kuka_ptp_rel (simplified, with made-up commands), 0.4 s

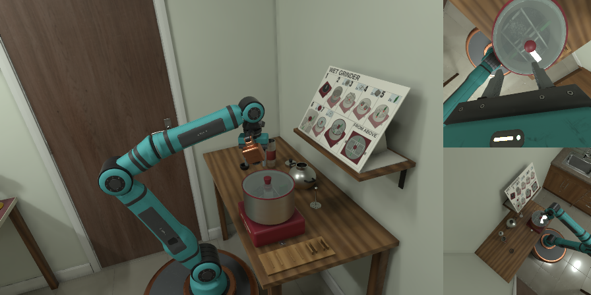R joints -18 -29 107 0 102 116, 324 83 338, 0 0 -100, 99 -15 0, 60. Camera 385 -924 926, -16 88 -45, 99 12 -12

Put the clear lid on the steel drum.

PTP_REL {A1 -0.12, A2 -0.86, A3 -1.17, A4 0.00, A5 2.03, A6 0.12}
